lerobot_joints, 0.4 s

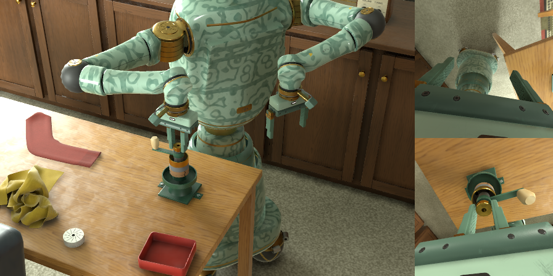R joints 89 85 -73 136 131 -116 147, 352 -346 171, 1 0 -100, -84 -54 0, 29. L joints 113 12 -105 110 125 -89 121, 397 1 139, -1 0 -100, 0 -100 0, 110. Torso joints 261. Camera 1687 -980 1268, -71 39 -59, 49 87 -1
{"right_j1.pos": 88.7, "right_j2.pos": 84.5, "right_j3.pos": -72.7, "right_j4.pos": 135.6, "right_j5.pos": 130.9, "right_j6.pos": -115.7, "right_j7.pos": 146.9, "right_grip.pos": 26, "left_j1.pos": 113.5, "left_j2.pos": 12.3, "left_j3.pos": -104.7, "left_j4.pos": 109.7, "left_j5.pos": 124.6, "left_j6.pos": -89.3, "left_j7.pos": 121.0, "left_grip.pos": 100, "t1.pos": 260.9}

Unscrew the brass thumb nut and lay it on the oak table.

{"right_j1.pos": 91.4, "right_j2.pos": 84.9, "right_j3.pos": -75.4, "right_j4.pos": 135.7, "right_j5.pos": 130.7, "right_j6.pos": -114.9, "right_j7.pos": 111.6, "right_grip.pos": 15, "left_j1.pos": 113.6, "left_j2.pos": 12.3, "left_j3.pos": -104.6, "left_j4.pos": 109.8, "left_j5.pos": 124.7, "left_j6.pos": -89.4, "left_j7.pos": 121.1, "left_grip.pos": 100, "t1.pos": 260.3}
